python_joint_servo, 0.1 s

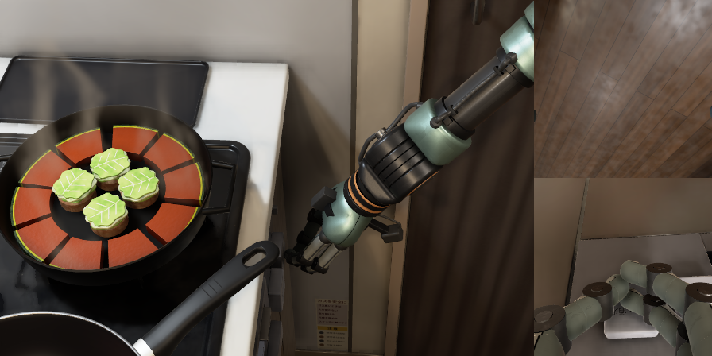R joints -30 25 72 -7 -15 -38, 262 -488 691, 49 -26 -83, 46 89 0, 0, tips 0 -4 145, 12 6 146, -12 4 146. L joints -17 6 43 0 -20 0, 139 316 555, 10 9 -99, -99 4 -10, 126, tips 0 75 145, 12 -74 147, -12 -74 147. Torso joints 847. Base. Camera 496 163 1639, -19 -63 -75, -93 36 -7
right.servo_j([-0.521, 0.440, 1.256, -0.119, -0.256, -0.668])
right.gripper.move(0.000)
right.move_thumb(0.000, -0.004, 0.145)
right.move_index(0.012, 0.006, 0.146)
right.move_middle(-0.012, 0.004, 0.146)
left.servo_j([-0.296, 0.100, 0.747, -0.006, -0.355, 0.008])
left.gripper.move(0.126)
left.move_thumb(0.000, 0.075, 0.145)
left.move_index(0.012, -0.074, 0.147)
left.move_middle(-0.012, -0.074, 0.147)
torso.move(0.847)
base.move(0.000, 0.000, 0.000)

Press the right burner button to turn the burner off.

right.servo_j([-0.525, 0.438, 1.259, -0.134, -0.254, -0.653])
right.move_thumb(0.000, -0.002, 0.144)
right.move_middle(-0.012, 0.001, 0.145)
left.servo_j([-0.296, 0.099, 0.748, -0.007, -0.356, 0.008])
